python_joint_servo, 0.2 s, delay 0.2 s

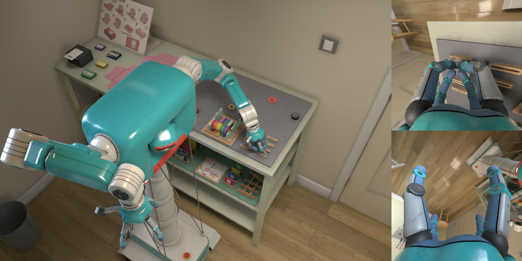R joints 5 146 7 107 -33 83 107, 317 -385 509, 0 0 -100, 0 100 0, 126, tips 0 -73 123, 72 0 123, 0 72 123, -72 0 123. L joints -4 56 -23 122 -148 70 -95, 355 377 59, 40 0 -92, -66 -70 -29, 10, tips 0 12 122, 11 0 122, 0 -11 123, -12 0 122. Torso joints 590. Base. Camera 733 -674 1443, -38 53 -75, 83 55 -3
right.servo_j([0.084, 2.554, 0.117, 1.876, -0.573, 1.457, 1.860])
right.gripper.move(0.126)
right.move_thumb(0.000, -0.073, 0.123)
right.move_index(0.072, 0.000, 0.123)
right.move_middle(0.000, 0.072, 0.123)
right.move_ring(-0.072, 0.000, 0.123)
left.servo_j([-0.063, 0.983, -0.408, 2.133, -2.578, 1.224, -1.653])
left.gripper.move(0.010)
left.move_thumb(0.000, 0.012, 0.122)
left.move_index(0.011, 0.000, 0.122)
left.move_middle(0.000, -0.011, 0.123)
left.move_ring(-0.012, 0.000, 0.122)
torso.move(0.590)
base.move(0.000, 0.000, 0.000)

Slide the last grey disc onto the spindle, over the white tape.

right.servo_j([0.083, 2.554, 0.118, 1.876, -0.573, 1.457, 1.860])
left.servo_j([-0.059, 0.977, -0.414, 2.123, -2.583, 1.219, -1.656])
left.gripper.move(0.000)
left.move_thumb(0.000, 0.007, 0.123)
left.move_index(0.009, 0.000, 0.123)
left.move_middle(0.000, -0.007, 0.123)
left.move_ring(-0.008, 0.000, 0.123)
